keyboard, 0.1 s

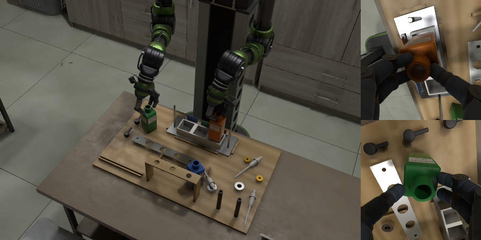R -122 1155 1147, 5 100 6, 62 -8 78, 40, tips 0 -29 145, 12 28 147, -12 28 147. L 158 1106 1060, 9 99 6, -73 11 -67, 17, tips 0 17 144, 12 -18 146, -12 -17 146. Base. Camera 1298, 1 73 68, 100 -1 0

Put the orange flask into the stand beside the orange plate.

R> x1 L> d1 f3 w1 x15
